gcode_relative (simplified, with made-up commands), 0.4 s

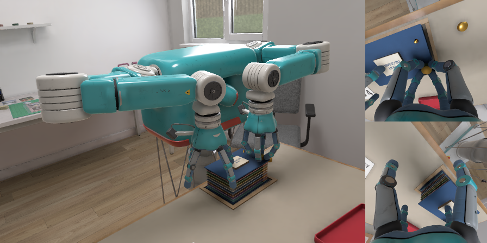R 347 -266 950, 0 0 -100, -1 100 0, 126, tips 0 -73 123, 72 0 123, 0 73 122, -72 0 123. L 376 -110 947, 1 0 -100, -47 88 0, 17, tips 0 16 123, 15 0 122, 0 -15 123, -16 0 122. Base. Camera 780 -653 1308, -76 55 -36, 61 79 -8

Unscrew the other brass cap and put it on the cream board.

T1 G91 G1 X0.0 Y0.0 Z0.0 A0.0 B0.0 C0.0 S125.7
T2 G91 G1 X0.6 Y-0.2 Z-0.1 A-0.7 B0.0 C45.4 S0.5
T2 M100 (thumb) 0.0 -2.7 -0.6
T2 M100 (index) -3.2 0.0 -1.3
T2 M100 (middle) 0.0 3.1 -1.2
T2 M100 (ring) 3.8 0.0 -1.1
